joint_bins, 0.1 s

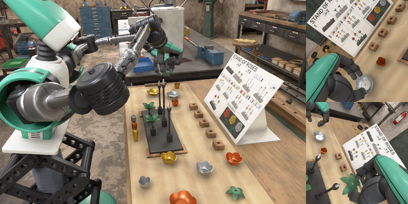R joints 121 37 -83 103 90 -71 31, 516 -8 290, 3 2 -100, 78 63 4, 12, tips 15 26 124, 15 64 125, 7 43 69, -10 41 61, -21 40 55. L joints 110 79 -89 107 92 -61 4, 540 319 164, 0 0 -100, -91 41 0, 25, tips 15 -27 124, 24 -67 125, 6 -67 125, -10 -40 66, -22 -39 59. Torso joints 186. Base. Camera 360 -895 598, 9 89 -44, 99 -12 -4

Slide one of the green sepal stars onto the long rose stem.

128 128 127 130 126 129 130 1 128 128 128 128 128 128 128 128 128 128 128 128 128 128 128 128 128 128 128 128 128 128 65 128 128 128 128 128 128 128 128 128 128 128 128 128 128 128 128 128 128 128
